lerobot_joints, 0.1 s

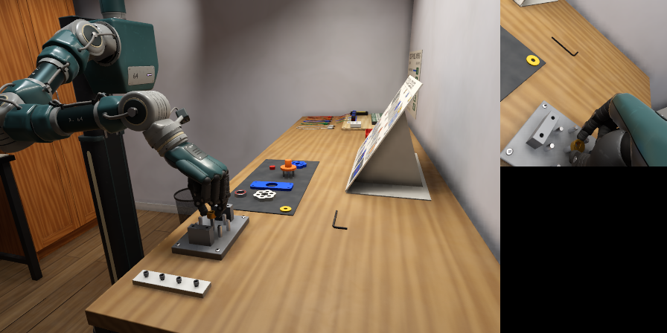R joints 16 58 -14 92 56 -59 7, 549 -397 59, -2 0 -100, 100 7 -2, 5, tips 16 32 125, 16 61 125, 6 44 67, -10 42 60, -21 41 54. Torso joints 711. Base. Camera 832 -896 318, -35 89 -30, 94 35 -6
{"j1.pos": 15.9, "j2.pos": 58.1, "j3.pos": -14.1, "j4.pos": 92.5, "j5.pos": 55.6, "j6.pos": -59.1, "j7.pos": 6.6, "grip.pos": 5, "thumb_x.pos": 15.5, "thumb_y.pos": 32.4, "thumb_z.pos": 124.7, "index_x.pos": 15.7, "index_y.pos": 61.3, "index_z.pos": 125.5, "middle_x.pos": 6.3, "middle_y.pos": 43.9, "middle_z.pos": 66.9, "ring_x.pos": -9.9, "ring_y.pos": 41.8, "ring_z.pos": 60.1, "little_x.pos": -21.2, "little_y.pos": 40.7, "little_z.pos": 54.0, "t1.pos": 711.0, "forward.pos": 0.0, "left.pos": 0.0, "turn_left.pos": 0.0}

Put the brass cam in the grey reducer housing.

{"j1.pos": 15.8, "j2.pos": 57.8, "j3.pos": -14.2, "j4.pos": 92.1, "j5.pos": 55.4, "j6.pos": -58.6, "j7.pos": 6.5, "grip.pos": 0, "thumb_x.pos": 16.1, "thumb_y.pos": 37.8, "thumb_z.pos": 123.5, "index_x.pos": 16.3, "index_y.pos": 56.1, "index_z.pos": 124.9, "middle_x.pos": 6.3, "middle_y.pos": 43.7, "middle_z.pos": 66.1, "ring_x.pos": -10.0, "ring_y.pos": 41.9, "ring_z.pos": 60.3, "little_x.pos": -21.4, "little_y.pos": 40.7, "little_z.pos": 53.4, "t1.pos": 711.0, "forward.pos": -0.2, "left.pos": -0.2, "turn_left.pos": 0.0}
